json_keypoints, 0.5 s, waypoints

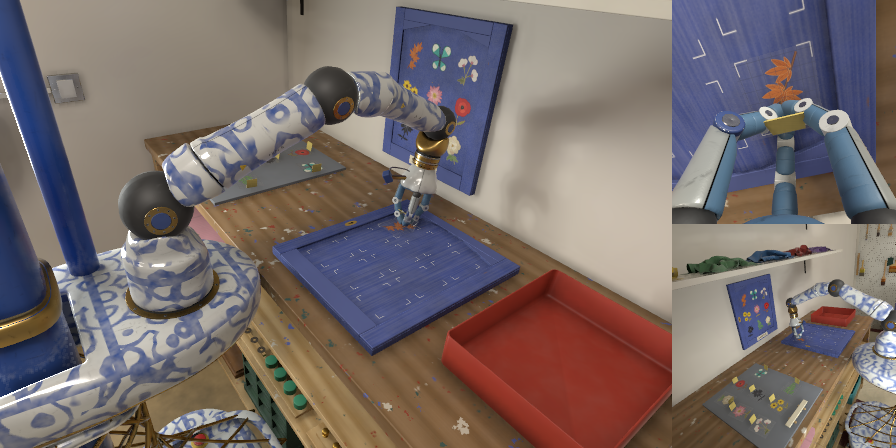R 639 11 30, -18 6 -98, 70 71 -9, 0, tips 0 -6 145, 8 0 146, -5 5 146. Base. Camera -54 -631 593, 50 68 -53, 81 -58 3
{"arm": {"points": [660.8, 4.0, 148.3, 632.1, 3.5, 31.3, 646.1, 17.7, 29.5], "thumb": [0.0, -6.3, 145.2], "index": [7.6, 0.1, 145.7], "middle": [-4.5, 4.9, 145.6]}, "base": [0.0, 0.0, 0.000]}

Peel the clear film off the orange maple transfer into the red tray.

{"arm": {"points": [670.3, 0.6, 141.1, 624.4, -5.1, 28.4, 653.3, 24.3, 22.8], "thumb": [0.0, 11.7, 133.2], "index": [-19.4, -10.9, 125.7], "middle": [19.4, -11.7, 125.1]}}
